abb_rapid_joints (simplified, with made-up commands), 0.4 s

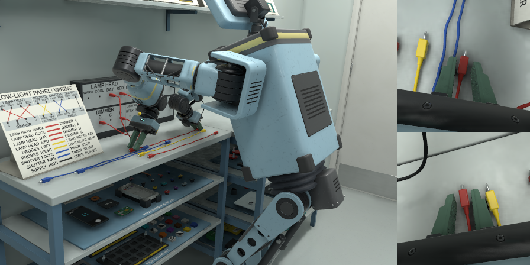R joints 121 8 -130 91 89 -99 -9, 467 -195 866, 0 -74 -67, -100 1 -1, 23. L joints 122 20 -126 99 84 -93 -12, 470 233 869, 1 62 -79, 100 0 1, 23. Torso joints 435. Base. Camera -549 1256 1338, 55 -79 -27, -81 -58 5
T_ROB_R: MoveAbsJ [120.6,7.5,-129.5,90.9,89.4,-98.9,-8.6], v10, fine, tool0;
T_ROB_R: g_MoveTo 22.7;
T_ROB_L: MoveAbsJ [122.4,20.4,-126.2,99.4,84.5,-93.3,-12.1], v10, fine, tool0;
T_ROB_L: g_MoveTo 22.7;
Set_torso [434.8];
Set_base [0.0,0.0,0.0];

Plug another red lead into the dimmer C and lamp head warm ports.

T_ROB_R: MoveAbsJ [120.5,7.5,-129.6,90.7,89.3,-98.8,-8.7], v10, fine, tool0;
T_ROB_R: g_MoveTo 2.3;
T_ROB_L: MoveAbsJ [122.3,20.3,-126.2,99.2,84.4,-93.2,-12.1], v10, fine, tool0;
T_ROB_L: g_MoveTo 2.0;
Set_base [-0.1,0.0,0.0];
